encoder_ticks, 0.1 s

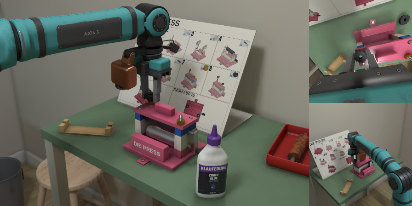R joints 28 7 83 0 90 167, 651 -311 139, 0 0 -100, -26 -97 0, 34. Camera -274 -767 578, 82 40 -41, 43 -90 -1
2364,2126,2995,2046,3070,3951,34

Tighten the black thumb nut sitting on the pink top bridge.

2364,2126,2996,2047,3070,3950,45
